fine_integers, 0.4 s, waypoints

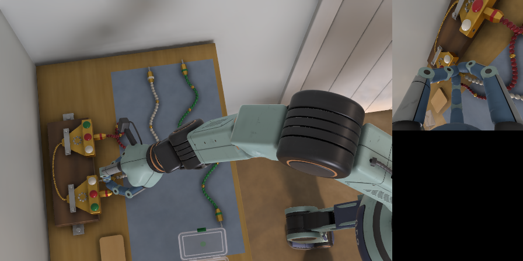R 575 -174 45, 71 3 -70, -70 -3 -72, 2, tips 0 -5 141, 10 3 143, -10 2 143. Base. Camera 430 125 1299, -4 -29 -96, -99 10 1
57486,-17434,4477,-17842,17088,-7197,157,0,-513,14150,1029,262,14334,-1034,236,14347,0,0,0

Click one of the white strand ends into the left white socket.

58147,-17413,4568,-17827,17055,-7231,1522,0,821,13244,-1573,-860,12430,1658,-944,12371,0,0,0
